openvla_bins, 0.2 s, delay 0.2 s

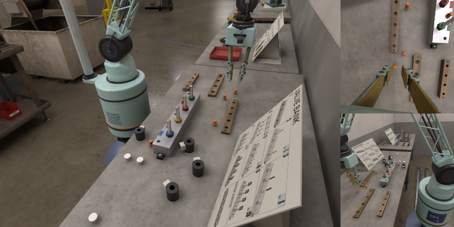R 325 -184 1024, 5 81 58, -88 -24 40, 34. Base. Camera 582, -7 -81 -59

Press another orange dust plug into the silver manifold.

129 134 132 128 128 128 49 128 128 128
